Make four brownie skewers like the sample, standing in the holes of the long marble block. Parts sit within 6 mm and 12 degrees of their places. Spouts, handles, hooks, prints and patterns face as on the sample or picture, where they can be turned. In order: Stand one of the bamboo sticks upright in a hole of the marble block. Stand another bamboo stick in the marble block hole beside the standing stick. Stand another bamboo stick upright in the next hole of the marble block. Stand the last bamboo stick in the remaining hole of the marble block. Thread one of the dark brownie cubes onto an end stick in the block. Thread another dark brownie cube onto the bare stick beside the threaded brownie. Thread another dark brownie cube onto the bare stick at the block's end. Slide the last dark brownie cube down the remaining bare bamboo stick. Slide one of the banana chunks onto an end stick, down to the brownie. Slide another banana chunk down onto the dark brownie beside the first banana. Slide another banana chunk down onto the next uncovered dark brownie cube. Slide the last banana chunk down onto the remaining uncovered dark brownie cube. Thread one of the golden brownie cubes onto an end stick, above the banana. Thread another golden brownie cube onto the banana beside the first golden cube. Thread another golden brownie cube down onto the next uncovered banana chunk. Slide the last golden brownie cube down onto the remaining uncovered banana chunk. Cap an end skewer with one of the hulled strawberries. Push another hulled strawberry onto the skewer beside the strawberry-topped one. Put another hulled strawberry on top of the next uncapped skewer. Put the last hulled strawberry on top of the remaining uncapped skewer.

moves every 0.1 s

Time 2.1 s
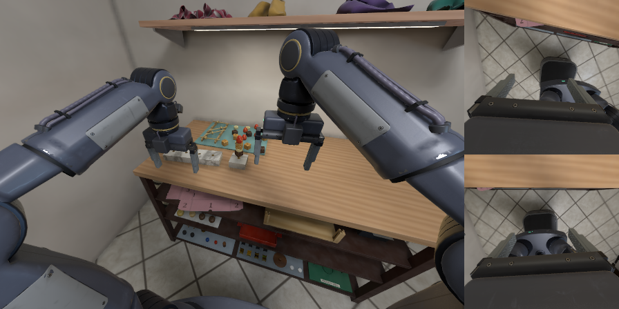C535 R533565322500600500598500482110e564539259 L461580335500600499598500481110e430541266 E511536

R500499499 L500499499
R500498499 L500498499
R501495499e500495500 L500495499e500495500
R501490499e501489499 L501490499e500489500
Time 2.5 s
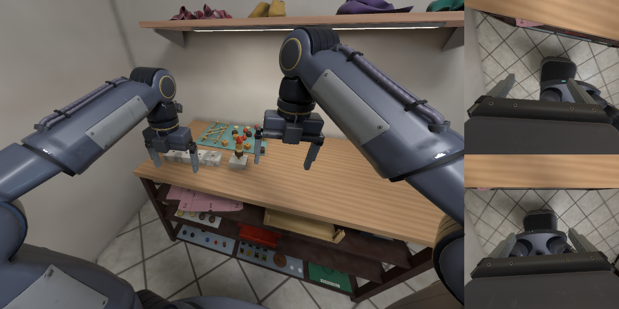C535 R533565322500600500598500481110e564540259 L461580335500600499598500481110e430542266 E511536

R500485498e501484499 L501484499e500484500
R500481499e500481500 L500480499e500481500
R500476499e499479501 L500476499e500479501
R500472499e496478501 L500472499e501478501
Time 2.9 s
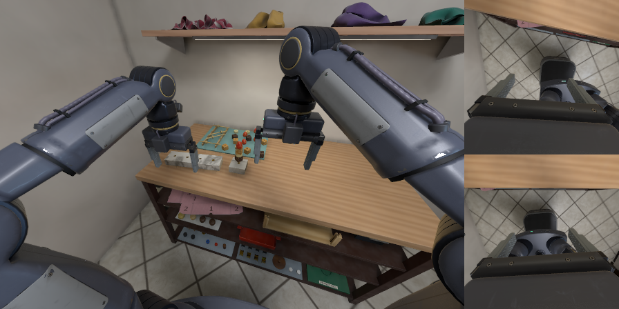C535 R532564322500600500598500481110e564540259 L461579335500600499598500481110e430542266 E511536

R500474499e496478500 L500474499e501479501
R501475499e496478498 L501476498e500479501
R501478498e500478499 L500478499e500479500
R500478498e501479500 L500478499e500478500
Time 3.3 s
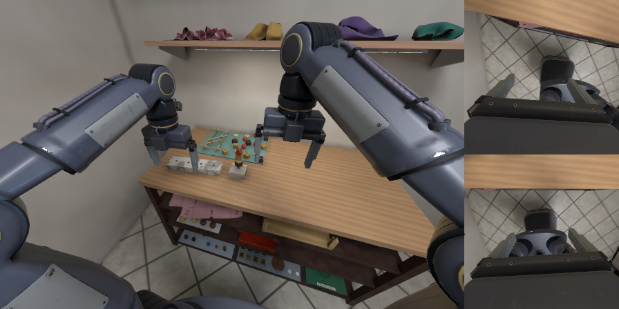C535 R533563322500600500598500481110e563539259 L460578335500600499598500481110e430541266 E511536

R500478499e501479500 L501478499e500478500
R501478499e500479500 L501478499e500479500
R501477499e499478499 L501477499e500478500
R500477499e500478500 L500477498e500478500
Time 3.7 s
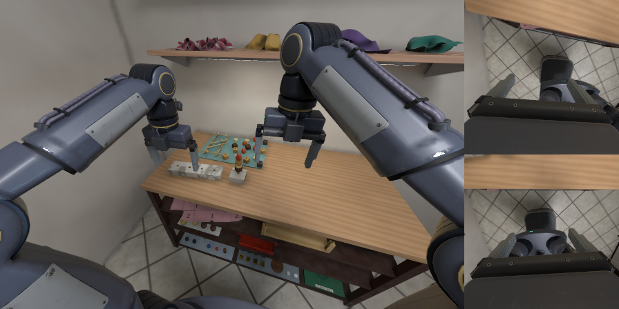C535 R533563322500600500598500481110e563540259 L461578335500600499598500481110e430542267 E511536

R500477499e500478500 L500477498e500478500
R500477499e501478500 L500477499e500478500
R500477498e503478501 L501477499e501477500
R501477498e500478500 L500477499e501478500
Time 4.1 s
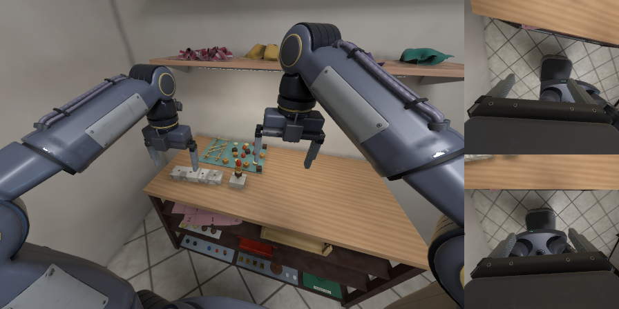C535 R532563322500600500598500482110e563540259 L461578335500600499598500481110e430542266 E511536

R501478499e501479500 L501478499e500478500
R500478499e501479501 L500478499e500479500
R501477499e499478500 L500477499e500478500
R500477498e499478499 L500477498e500478500
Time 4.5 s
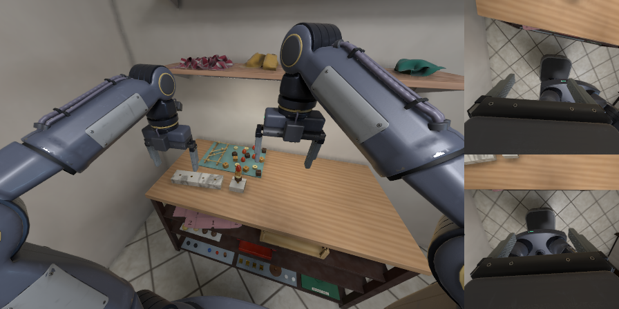C535 R533563322500600500598500481110e563540259 L461578335500600499598500481110e430542266 E511536

R500477498e500478500 L501477498e500478500
R501479499e504479502 L501479498e500478500
R501482499e505479501 L500482499e500478499
R501487499e503482499 L500486499e500482499
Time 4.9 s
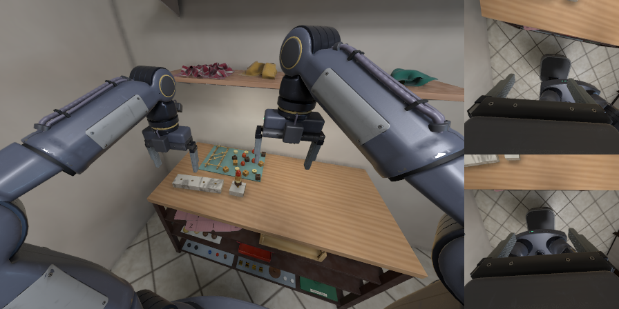C535 R533564322500600500598500482110e564539259 L461579335500600499598500481110e430541266 E511536

R500492498e501489499 L501492499e500489499
L500496499
hold
hold
hold
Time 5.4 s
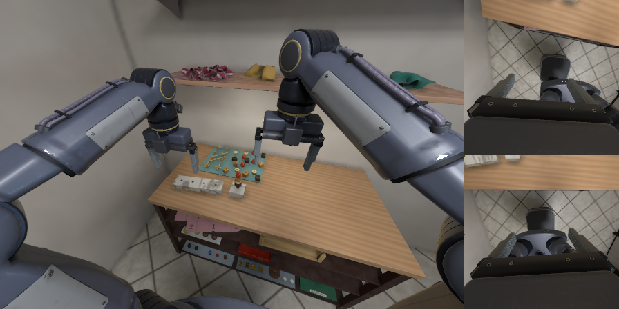C535 R533565322500600500598500481110e564539259 L461580335500600499598500481110e430541266 E511536

L501499498 B500500501
B502500505
B505500513
B508500522
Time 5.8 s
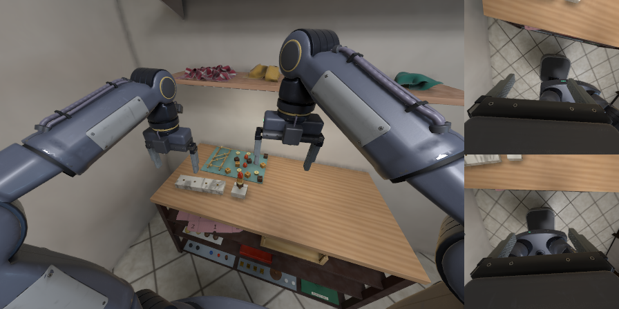C535 R533565322500600500598500481110e564539258 L461580335500600499598500481110e430541266 E511536

B511500531
B515500539
B517500546
B520501553
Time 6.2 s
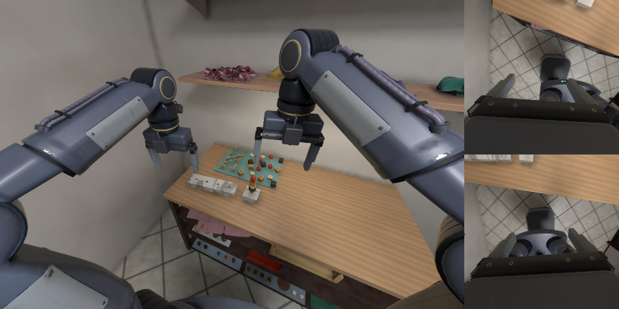C535 R533565322500600500598500481110e564539257 L461580335500600499598500481110e431541266 E511536

R500499499 B522501560
B525501567
B526501572
B527501574
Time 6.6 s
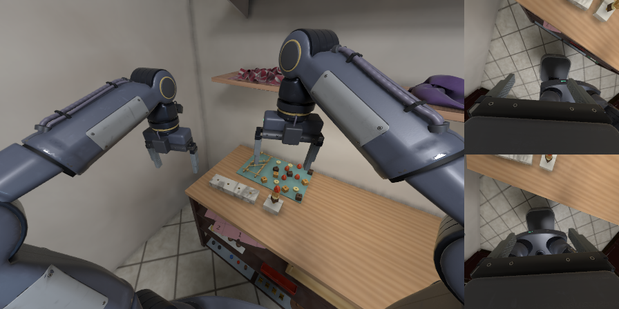C535 R533565323500600500598500481110e564539256 L461580335500600499598500481110e431541266 E511536

B529502578
B530502581
B530502583
B531501585
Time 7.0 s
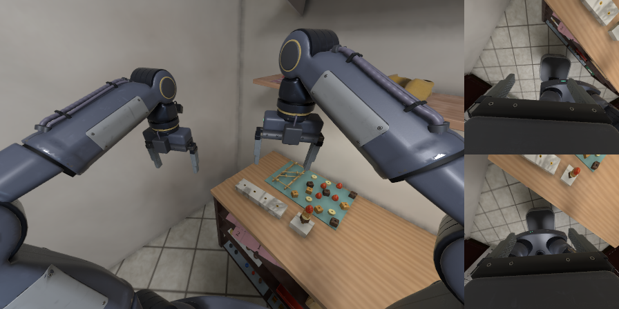C535 R533565323500600500598500481110e565539255 L461580335500600499598500481110e431541267 E511536

B531501584
B530502581
B529502580
B528502576
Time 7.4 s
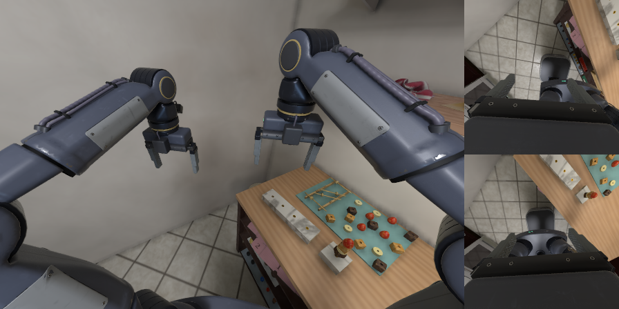C535 R533565322500600500598500481110e565539255 L461580335500600499598500481110e431541266 E511536

B527501575
B526501571
B523501563
B522501559
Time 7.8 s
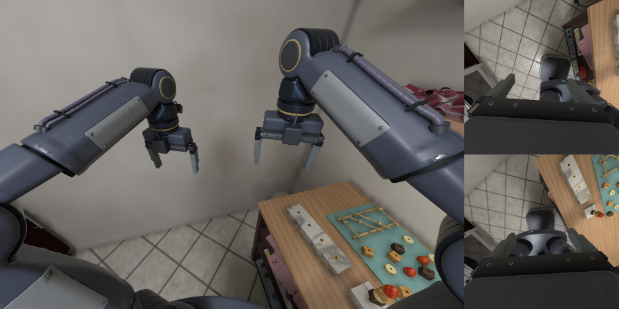C535 R533565322500600500598500481110e564539259 L461580335500600499598500481110e430541266 E511536

B519500552
B516500543
B513500535
B510500527
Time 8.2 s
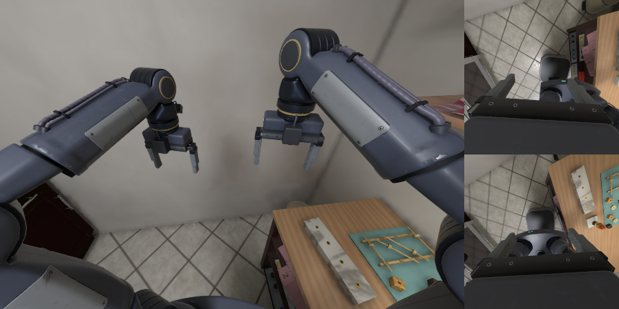C535 R533565322500600500598500481110e564539259 L461580335500600499598500481110e430541265 E511536

B507500519
B504500511
hold
hold
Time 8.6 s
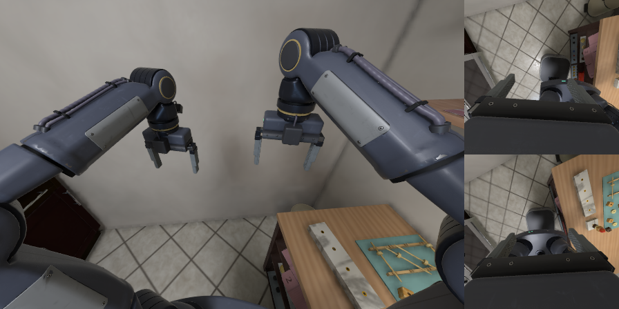C535 R533565322500600500598500481110e564539259 L461580335500600499598500481110e430541265 E511536

hold
hold
hold
E495500
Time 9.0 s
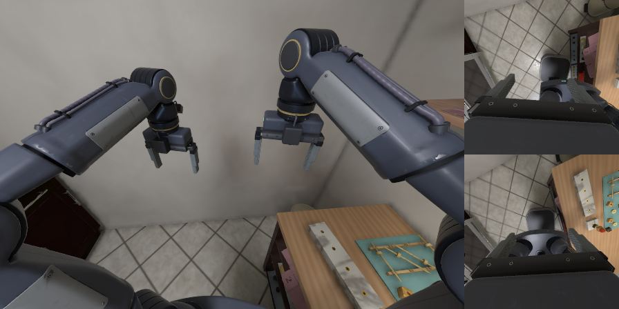C535 R533565322500600500598500482110e564539259 L461580335500600499598500481110e430541266 E511536

E476502
E447505
E414508
E384511
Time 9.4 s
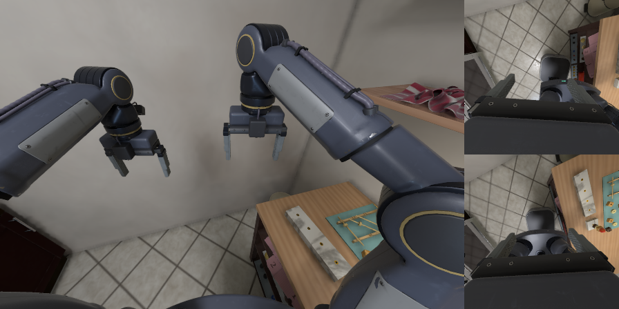C537 R508564327500600500600500506110e554539273 L436579322500600499600500505110e423541247 E497538

E362513
E349514
E346514
E355513
